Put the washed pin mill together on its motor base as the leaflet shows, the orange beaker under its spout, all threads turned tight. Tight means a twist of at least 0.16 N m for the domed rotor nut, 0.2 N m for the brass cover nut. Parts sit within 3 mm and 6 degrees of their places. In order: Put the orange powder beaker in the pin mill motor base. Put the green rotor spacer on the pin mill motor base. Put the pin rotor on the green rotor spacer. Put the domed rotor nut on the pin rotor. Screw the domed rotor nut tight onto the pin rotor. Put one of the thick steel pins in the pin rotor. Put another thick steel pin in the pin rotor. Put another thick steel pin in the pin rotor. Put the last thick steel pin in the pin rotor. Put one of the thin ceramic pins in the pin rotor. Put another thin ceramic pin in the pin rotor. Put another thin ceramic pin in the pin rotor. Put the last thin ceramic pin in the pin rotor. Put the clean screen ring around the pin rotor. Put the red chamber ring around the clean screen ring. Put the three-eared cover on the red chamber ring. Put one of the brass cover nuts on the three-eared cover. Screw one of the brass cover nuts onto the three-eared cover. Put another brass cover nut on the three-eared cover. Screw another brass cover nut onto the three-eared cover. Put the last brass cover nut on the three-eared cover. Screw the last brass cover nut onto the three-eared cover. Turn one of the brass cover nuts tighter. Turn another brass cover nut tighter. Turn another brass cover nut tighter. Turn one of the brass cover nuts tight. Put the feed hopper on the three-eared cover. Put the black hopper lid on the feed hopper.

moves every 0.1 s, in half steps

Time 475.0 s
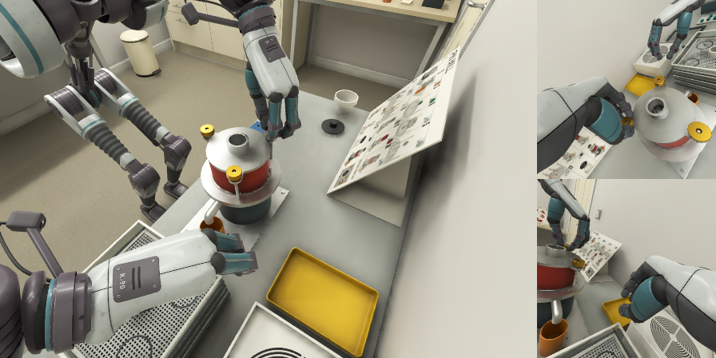C550 R482590284536587533589458516015t521540653i530576654m506575654e333544290 L499578350501600501448500585014t521460653i534426654m508425654e504529486

L501498497498564501500
L501498497498562501500
L499500498499562503500
L499500498499562503500
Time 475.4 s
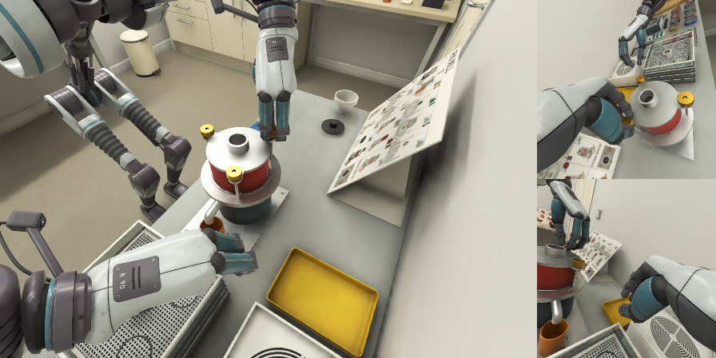C550 R482590284536587533589458516015t521540653i530576654m506575654e333544290 L499578350501600500491500600014t522460653i534426654m508425654e506538488

L499500498499564503500
L498500496501564502500
L498500496501564502500
L498498496501562502500
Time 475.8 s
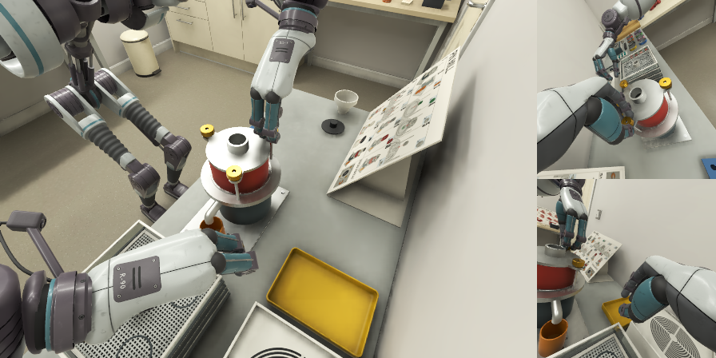C550 R482590284536588533589458516015t521540653i530576654m506575654e333544290 L499578350501600499536500593014t522460653i534426654m508425654e506548483

L497498497501562502500
L497500497500564500500t504464484i496518492m500514493
L497498497500564500500
L497498497503560501500
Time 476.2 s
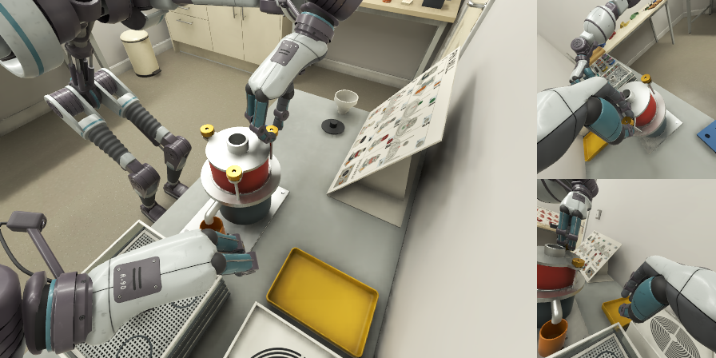C550 R482590283536588533589458516015t521540653i530576654m506575654e333544290 L500578350501600498569501573014t522460653i534425654m508425654e504553471

L495498498503546501500
L495498498503524501500
L495498498500508500500
hold
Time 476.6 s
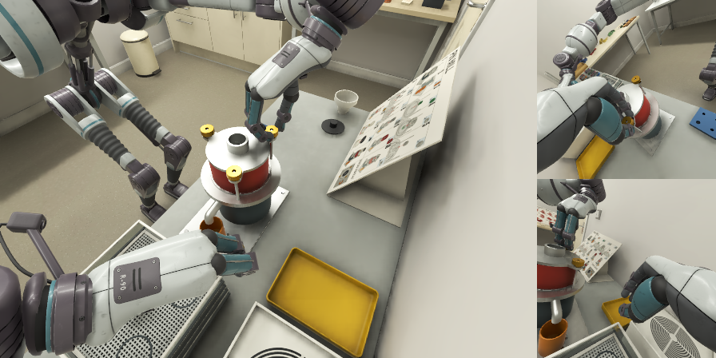C550 R482590283536587533589458516015t521540653i530576654m506575654e333544290 L500578350500600499585501553014t523459653i534425654m508425653e502554464

hold
L500500500
L500500500500500500500
Lt501465485i496520492m500513494
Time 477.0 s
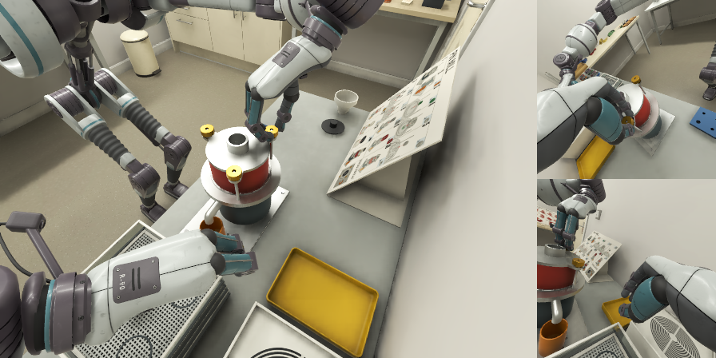C550 R481590283536587533589458516015t521540653i530576654m506575654e333544290 L500578350500600499585501553014t523459653i534424654m508425653e502554464

hold
L497498499t500478493i498513496m500508497
L495498498502498499500t500496499i500502499m500502499
L493498499502496499500t501500500i500499500m500500499
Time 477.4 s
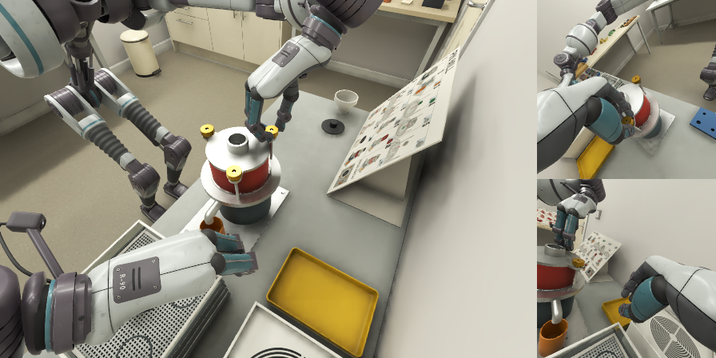C550 R482590283536587533589458516015t521540653i530576654m506575654e333544290 L500578350500600499585500553015t523460653i535424654m508425654e502554465

L495498498501496502500t500500499m500499500
L496500500501494502500i500498500m500499500
L497500499500494500500t501499499m500499500
L498500501500494500500t501501499i500496500m500496500
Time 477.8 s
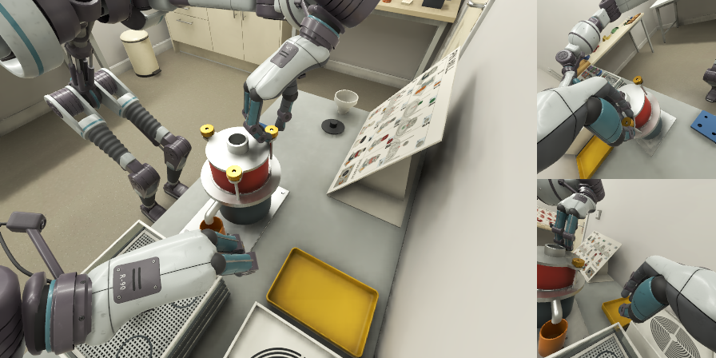C550 R482590283536587533589458516015t521540653i530576654m506575654e333544290 L499578349500600500583500556020t522464653i534423654m508423653e502554465

L500500500500492500500t500506500i500492501m500491501
L500500500500492500500t499507500i499493500m501491501
L500500500500494500500m501495500
L500500500498494501500t499502500i500498500m501499500
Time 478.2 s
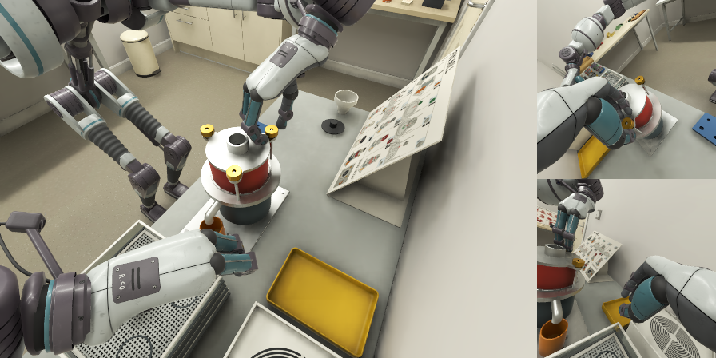C550 R481590283536587533589458516015t521540653i530576654m506575654e333544290 L499578349500600500579500561035t522470653i534415654m509414654e503554467

L500500500498494501500
L501500502500494500500i500499500
hold
hold
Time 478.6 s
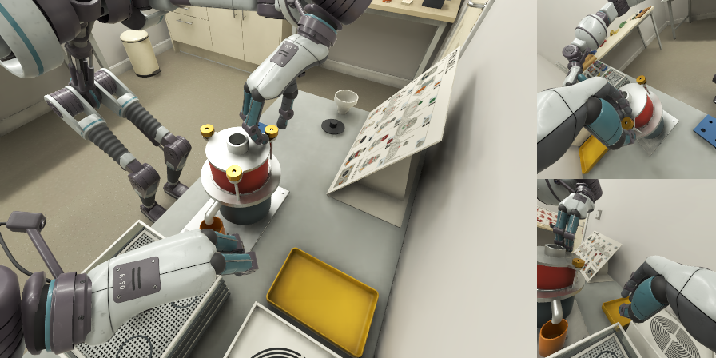C550 R482590283536587533589458516015t521540653i530576654m506575654e333544290 L499578350500600499577501564036t522471653i534414654m509414654e503554468

hold
L502498499500488500500
L504498500500472500500e508492529
L503498501500448500500
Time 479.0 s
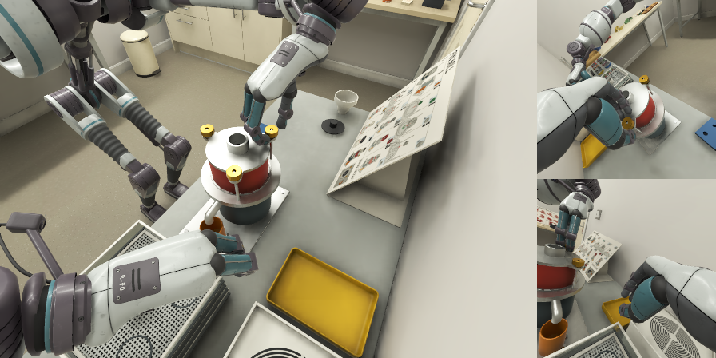C550 R482590283536587533589458516015t521540653i530576654m506575654e333544290 L499578349500600500571500571036t522471653i534414654m509414654e504554471

L501498502500426500500
L499500503500416500500e512468575
L498500501497416499500
L497498499497418499500
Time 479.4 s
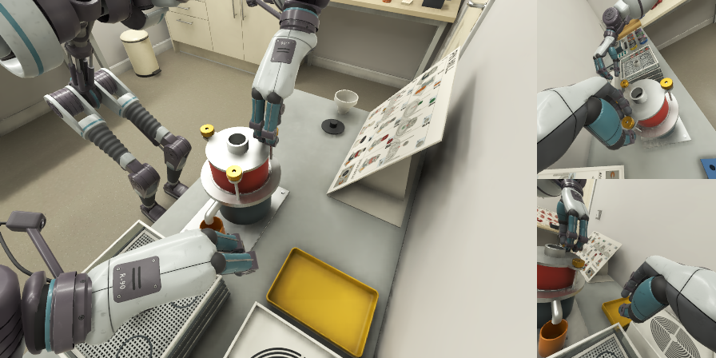C550 R482590284536587533589458516015t521540653i530576654m506575654e333544290 L500578350500600501522499598036t522471653i534414654m509414654e506547484

L497500499497418499500e500450535
L498500501497420499500e497458514
L497500499497420499500e498486494
L499500498499418498500
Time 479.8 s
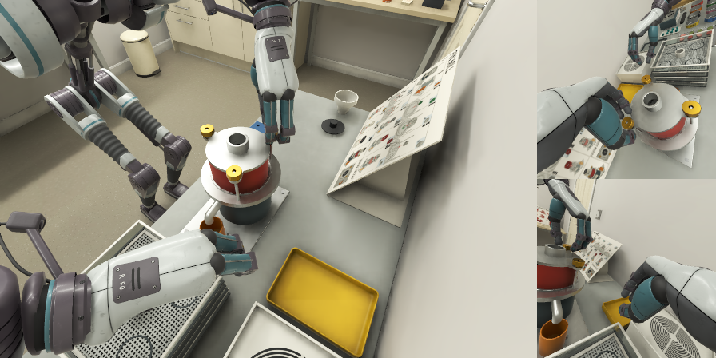C550 R481590283536587533589458516015t521540653i530576654m506575654e333544290 L499578350500600500471500596036t522471653i534414654m509414654e506540487

L499500498499414498500
L499498498499422498500
L497498499501440497500e487470453
L500500500502462499500t500498500i500503500m500503500
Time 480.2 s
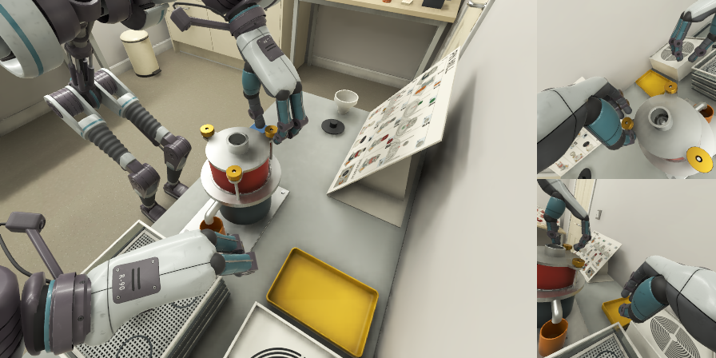C550 R481590283536587533589458516015t521540653i530576654m506575654e333544290 L499578349500600499421501562036t522471653i534414654m509414654e504535479

L500500500502486499500t500496500i500504500m500505500
L501500502502502499500i500504500
L500500500501506497500t500497500i500504500m500505500
L500500500499506498500t500497500i500504500m500505500
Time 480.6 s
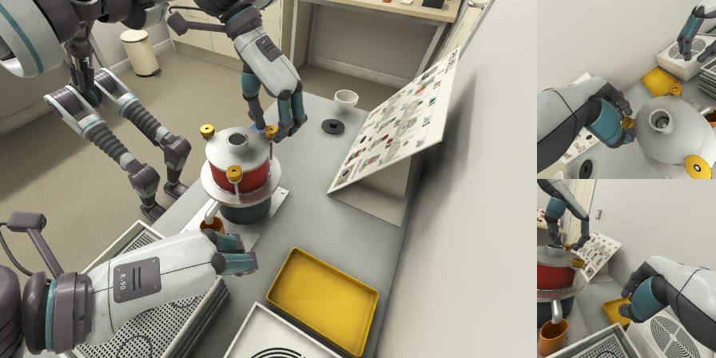C550 R482590283536587533589458516015t521540653i530576654m506575654e333544290 L499578349501600500419501558027t522467653i534418654m509420654e504534478

L500500500500506500500i500504500m500505500
L500500500500506500500t499497500i500504500m500505500
L500500500t499497500i500504500m500499500
Lt500500501i500504500
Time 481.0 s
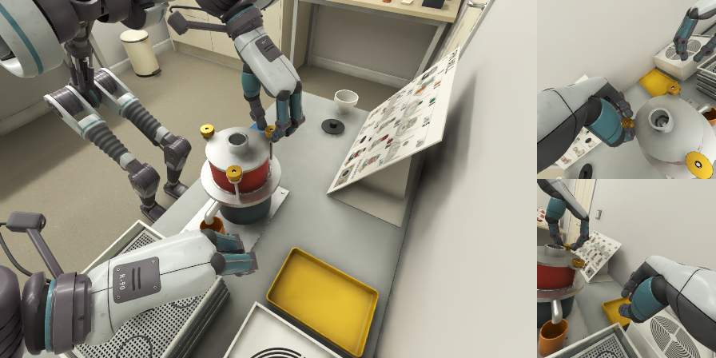C550 R482590283536587533589458516015t521540653i530576654m506575654e333544290 L499578349501600499421501561021t521464653i534423655m509423655e504535479

Li499500500m500502499
Lt501487496i499505498m499509497
L500500500501506502500t502482494i499508497m499511496
L500500500501518502500t502482494i499509497m499510496
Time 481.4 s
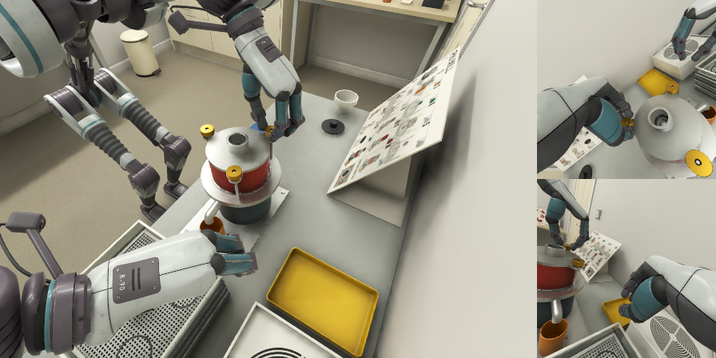C550 R481590283536587533589458516015t521540653i530576654m506575654e333544290 L499578349501600500423501564017t522462652i534425654m508424654e504535479

L500498500500532500500t502480494i498509497m500512496
L500498500500548500500t502476492i498510497m500513495
L500498500498558501500
L500498500498562501500
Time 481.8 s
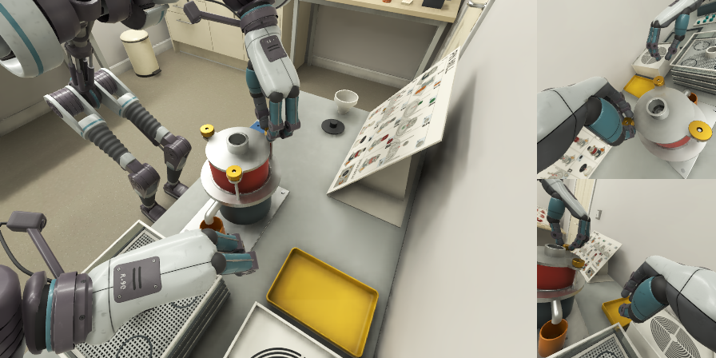C550 R482590284536587533589458516015t521540653i530576654m506575654e333544290 L499578349501600499450501587015t525461653i533425654m509426654e506540484

L497500499500562500500t498477492i498511496
L497500499501562502500t497476491
L497500499501564502500t497472490i498514495m499513494
L497500499499564503500t498469488i498515494m499515493
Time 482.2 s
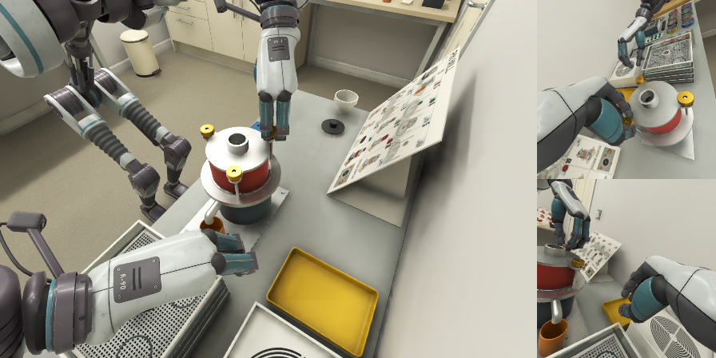C550 R482590283536588533589458516015t521540653i530576654m506575654e333544290 L499578349501600500493500600014t525461653i534426654m508427654e507547487

L497500499499562503500t498467487i497516494
L497500499500562500500m500514493
L497498499500556500500t496468487
L497500499501540502500
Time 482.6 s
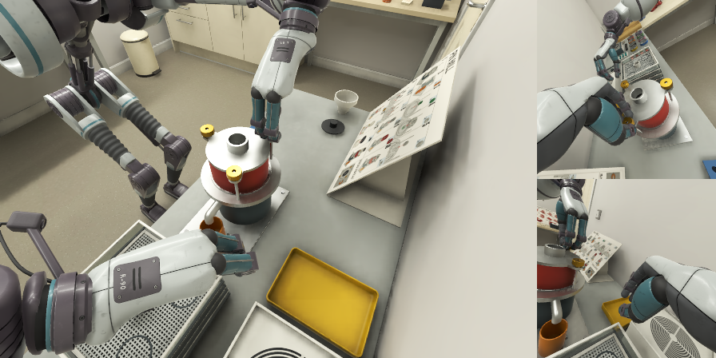C550 R482590283536588533589458516015t521540653i530576654m506575654e333544290 L500578349500600498533501594013t527460652i533425654m507428653e506554482

L497500499503526501500
L496498500502522499500t494468486i498517493
L496500500502522499500
L496500500500522500500t492468486
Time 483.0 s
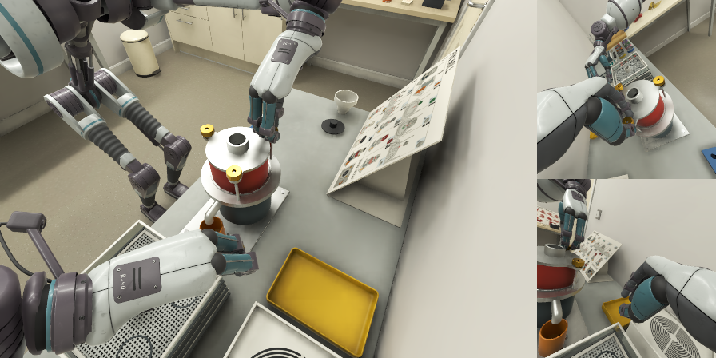C550 R482590283536588533589458516015t521540653i530576654m506575654e333544290 L500578349500600499547501588013t527460652i534425654m507428653e506556479

L497498499500522500500
L497498499502524499500
L496498500502524499500
L498500501500494500500t491469487
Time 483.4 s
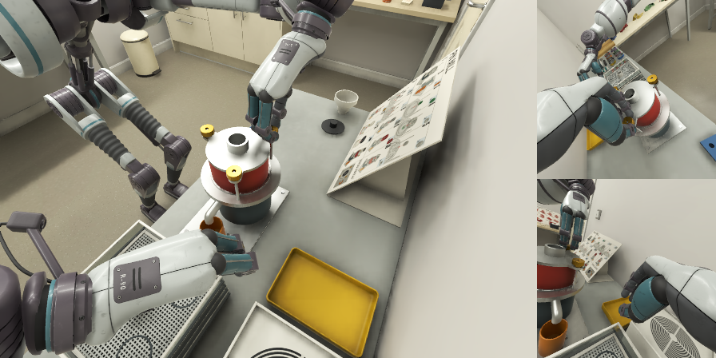C550 R482590283536587533589458516015t521540653i530576654m506575654e333544290 L500578349500600498558502581013t527460652i534425654m507429653e505558475

hold
Lt490468487
L499500498
hold
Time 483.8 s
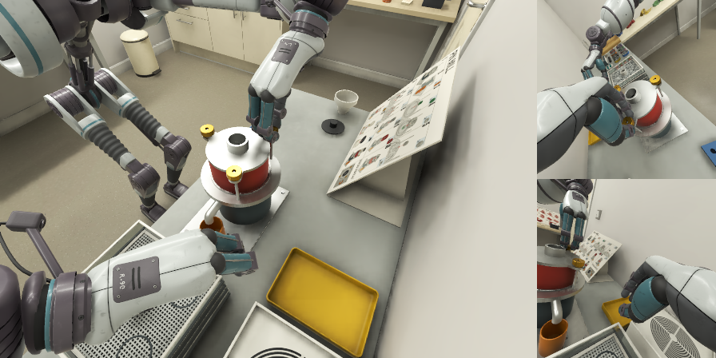C550 R481590283536587533589458516015t521540653i530576654m506575654e333544290 L500578350500600498552502585013t524460652i534425654m507428654e505558477

L499500498500500500500t495480493i498510497m500509496
L499500498500498500500t500496499i500502500m500502500
L499500498500496500500t501500500i500499500m500499500
L500500500502494499500t501500500
